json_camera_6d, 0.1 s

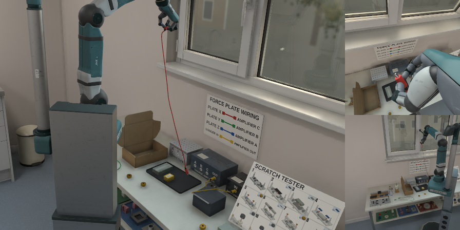R -34 -410 1652, -35 63 69, 90 43 7, 3, tips 19 34 106, 19 58 107, 7 45 63. Base. Camera 1012, 6 -93 -36
{"arm": {"position": [-0.034, -0.410, 1.652], "rotation": [0.252, -0.650, 0.717, 0.901, 0.429, 0.072], "gripper": 0.003, "thumb": [0.019, 0.034, 0.106], "index": [0.019, 0.058, 0.107], "middle": [0.007, 0.045, 0.063]}, "base": [0.000, 0.000, 0.000]}

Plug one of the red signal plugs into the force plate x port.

{"arm": {"position": [-0.034, -0.410, 1.652], "rotation": [0.252, -0.650, 0.717, 0.900, 0.429, 0.073], "gripper": 0.000, "thumb": [0.019, 0.037, 0.105], "index": [0.019, 0.054, 0.105], "middle": [0.007, 0.044, 0.063]}, "base": [0.000, 0.000, -0.061]}
